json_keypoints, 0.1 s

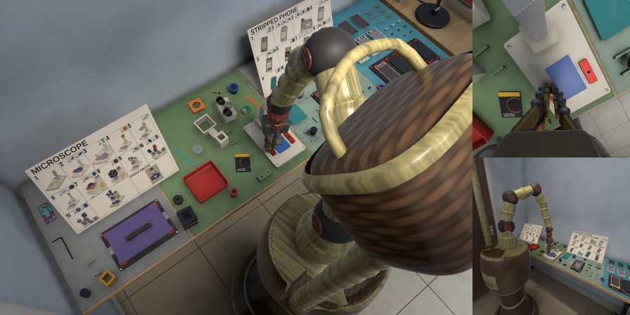R 395 -222 848, -1 0 -100, -66 -75 0, 6. Base. Camera 42 404 2092, 29 -35 -89, -73 -68 3
{"arm": {"points": [395.5, -222.3, 968.4, 403.4, -212.1, 848.4, 386.1, -231.9, 848.5]}, "base": [0.0, 0.0, 0.000]}

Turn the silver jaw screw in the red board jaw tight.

{"arm": {"points": [392.2, -223.6, 967.8, 401.6, -220.4, 847.8, 382.5, -226.5, 847.8]}, "base": [0.1, 0.2, 0.000]}
